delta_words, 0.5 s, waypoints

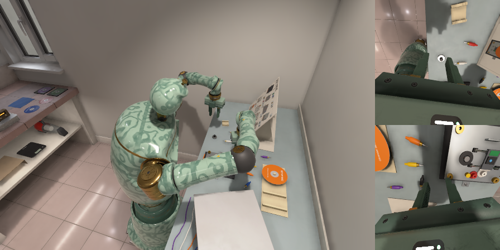R 236 772 720, 0 100 0, -100 0 -1, 36. L 126 724 982, 1 100 1, 87 0 -49, 38. Base. Camera 857, -3 63 78, 100 5 0

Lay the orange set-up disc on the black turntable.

R right 28 up 9 near 26 tipaway 0 open 32 L right 18 up 27 near 25 tipnear 1 ccw 5 open 30 B500500500
